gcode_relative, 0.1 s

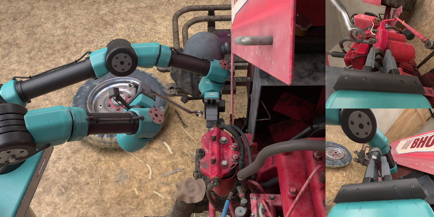R 549 256 1094, -8 100 -2, 64 7 76, 12. L 764 306 898, 9 -100 0, 0 0 -100, 23. Camera 836 -598 1972, -18 65 -74, 98 17 -9

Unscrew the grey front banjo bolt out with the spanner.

T1 G91 G1 X0.0 Y0.0 Z0.0 A0.0 B0.0 C0.0 S0.2
T2 G91 G1 X-0.4 Y0.8 Z1.5 A-0.7 B5.5 C-0.1 S0.0
